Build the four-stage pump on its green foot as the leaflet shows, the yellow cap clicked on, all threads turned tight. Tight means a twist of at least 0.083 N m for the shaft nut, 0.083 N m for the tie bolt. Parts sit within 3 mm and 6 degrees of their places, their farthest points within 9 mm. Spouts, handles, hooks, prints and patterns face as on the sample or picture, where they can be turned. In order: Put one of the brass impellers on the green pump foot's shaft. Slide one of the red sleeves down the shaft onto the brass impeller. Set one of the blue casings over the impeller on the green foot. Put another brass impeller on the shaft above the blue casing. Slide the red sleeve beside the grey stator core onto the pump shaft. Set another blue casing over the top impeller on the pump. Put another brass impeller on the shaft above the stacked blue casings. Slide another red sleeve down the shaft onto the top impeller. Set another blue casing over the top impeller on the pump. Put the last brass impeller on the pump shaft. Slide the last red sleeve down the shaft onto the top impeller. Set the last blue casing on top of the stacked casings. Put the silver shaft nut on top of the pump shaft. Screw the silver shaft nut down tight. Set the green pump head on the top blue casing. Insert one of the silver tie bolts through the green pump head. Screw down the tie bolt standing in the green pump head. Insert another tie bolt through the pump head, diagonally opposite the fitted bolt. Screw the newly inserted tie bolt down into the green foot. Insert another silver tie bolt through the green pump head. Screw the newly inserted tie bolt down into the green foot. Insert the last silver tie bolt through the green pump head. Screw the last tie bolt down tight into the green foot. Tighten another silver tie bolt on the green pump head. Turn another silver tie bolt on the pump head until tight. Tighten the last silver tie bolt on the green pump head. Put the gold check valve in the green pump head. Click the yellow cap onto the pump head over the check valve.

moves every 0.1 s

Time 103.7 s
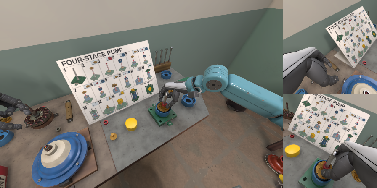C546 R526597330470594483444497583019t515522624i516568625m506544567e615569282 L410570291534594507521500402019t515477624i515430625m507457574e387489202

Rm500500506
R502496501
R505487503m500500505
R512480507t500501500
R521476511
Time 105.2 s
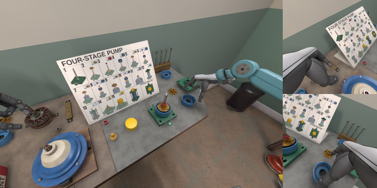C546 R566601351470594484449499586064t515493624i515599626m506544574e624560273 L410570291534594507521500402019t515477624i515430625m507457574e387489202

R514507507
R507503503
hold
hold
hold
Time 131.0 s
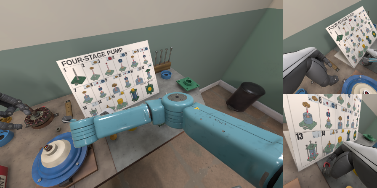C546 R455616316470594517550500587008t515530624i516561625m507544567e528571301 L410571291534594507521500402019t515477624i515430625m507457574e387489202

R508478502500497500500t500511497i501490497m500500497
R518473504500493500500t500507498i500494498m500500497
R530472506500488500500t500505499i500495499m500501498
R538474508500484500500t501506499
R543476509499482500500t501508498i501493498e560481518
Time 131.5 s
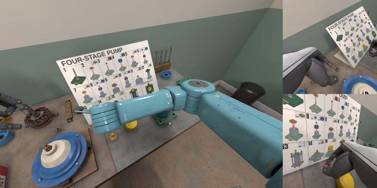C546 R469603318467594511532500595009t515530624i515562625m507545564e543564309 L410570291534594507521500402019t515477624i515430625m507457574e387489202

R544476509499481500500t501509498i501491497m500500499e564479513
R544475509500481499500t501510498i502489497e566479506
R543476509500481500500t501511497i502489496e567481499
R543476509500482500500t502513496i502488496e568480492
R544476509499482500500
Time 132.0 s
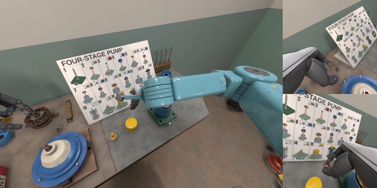C546 R492590323465594500498500600008t515530624i516561625m507545563e577553311 L410570291534594507521500402019t515477624i515430625m507457574e387490202

R544475510500481500500
R544476509500481500500
R542477509500482500500
R540478509499483500500
R537480509500484500500
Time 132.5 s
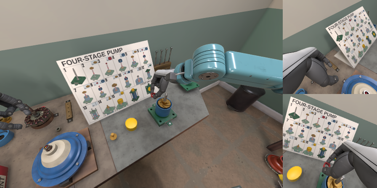C546 R514578327467594488466500594008t516530624i516561625m507545563e608545297 L410571291534594507521500402019t515477624i515430625m507457574e387489202

R533482507500486500500
R527487506500488499500
R522493505500490499500t501511497i502489497m500501499
R516501503500493500500t500510497i501491497
R509508502500496500500t500506499i501494499
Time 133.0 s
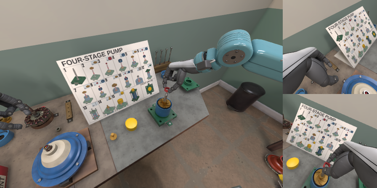C546 R526574330469594483450500587008t516530624i515561625m507545562e618543287 L410571291534594507521500402019t515477624i515430625m507457574e387489202

R503510500t500505499i500495498m500500501
Rm500499502
Ri501494498
hold
hold
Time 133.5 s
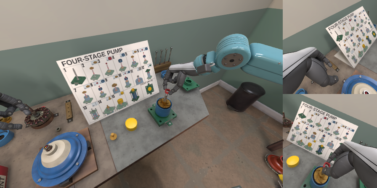C546 R526576330470594483449500586009t515529624i516562625m507544564e618543286 L410571291534594507521500402019t515477624i515430625m507457574e387489202

R499502501
R499503502
R499505502
R500507501
R500509500
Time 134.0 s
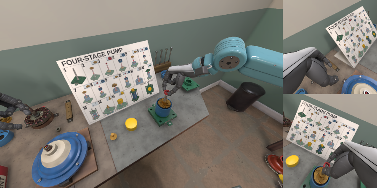C546 R526578330470594483449500586009t515529624i516562625m507544564e618544287 L410571291534594507521500402019t515477624i515430625m507457574e387489202

R500511500e502500498
R500514500
R500515500
R500515500
R500514500
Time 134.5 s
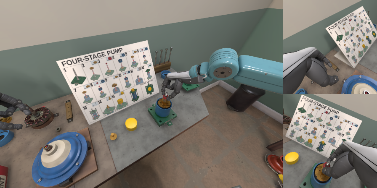C546 R526585330470594482449500586009t515529624i516562625m507544564e618546286 L410571291534594507521500402019t515477624i515430625m507457574e387489202

R500512500
R500510500
R500509500
R500507500
hold
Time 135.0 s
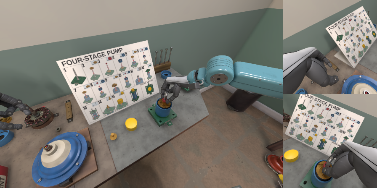C546 R526590330470594483449500586009t515529624i516562625m507544564e619547286 L410571291534594507521500402019t515477624i515430625m507457574e387489202

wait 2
Rt500503499i500497499
Rt500499500i500499500
Ri500501500
Rt500498500i500502500
R500501500t500498500i500503500
Rt500497500i500503500
Rt500495500i500506500m500500502
Rt500496500m500501504
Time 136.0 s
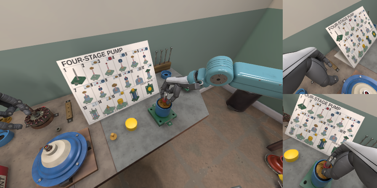C546 R526590330470594483449500586015t515525624i516566625m507544565e619547286 L410571291534594507521500402019t515477624i515430625m507457574e387489202

Ri500505500m499500506
Rm499500506
R502495501m500499505
R506487503m500499504
R512480507
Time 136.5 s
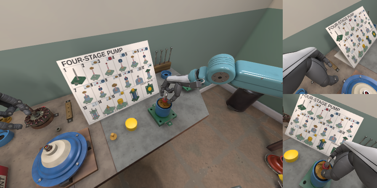C546 R527588331470594483449500586020t515522624i516571625m506544572e619547285 L410571291534594507521500402019t515477624i515430625m507457574e387489202

R518475513500502500500
R523482521500506501500t500494500i499506500m500500501
R527496532500512502500t500488500i499512500
R528509539500516503500t500484500i500516500
R527515541500518503500t500482500i500518500
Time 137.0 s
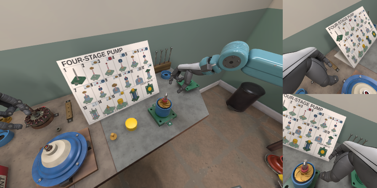C546 R538583344465593487463499593035t515513625i515582625m506543574e621545282 L410571291534594507521500402019t515477624i515430625m507457574e387489202

R525516540500518503500t500481500i500518500
R522516540500518503500t500485500i500513500
R519516541500518503500i500508500e492503511
R515516542501519502500
R511515544501519502500
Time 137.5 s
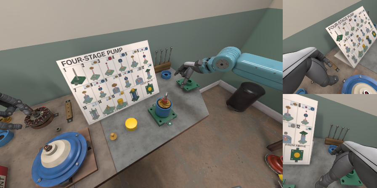C546 R549591366458591499495498600065t515493624i515601625m506543574e618547286 L410570291534594507521500402019t515477624i515430625m507457574e387489202

R508516544501518503500
R505516545501518503500
R502516545500519503500
R500515543500518502500
R498514541501517502500
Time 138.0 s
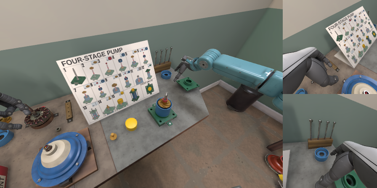C546 R551599390455588513527500596064t515493624i515599626m506543574e605553298 L410570291534594507521500402019t515477624i515430625m507457574e387489202

R497512537501515502500
R496510533501513502500e468504519
R497509528501511501500
R497507523501509501500
R498505515500506501500
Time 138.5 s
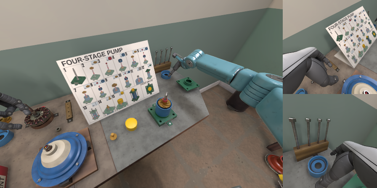C546 R550604407456587523548500588064t515493624i515599626m506543574e589556307 L410570291534594507521500402019t515477624i515430625m507457574e387489202

R499502507
hold
hold
hold
R496505502
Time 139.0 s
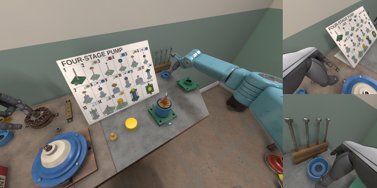C546 R550605409457587524550500587064t515493624i515599626m506543574e587556308 L410570291534594507521500402019t515477624i515430625m507457574e387489202

R493510504
R490513505
R490513506501501500500
R491512505
R493510504
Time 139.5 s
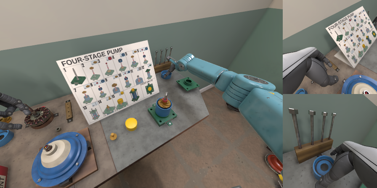C546 R545611411457587525550500586064t515493624i515599626m506543574e580559310 L410570291534594507521500402019t515477624i515430625m507457574e387489202

R495508503
R496506502
R498504501
hold
hold
Rt500502500i500500499
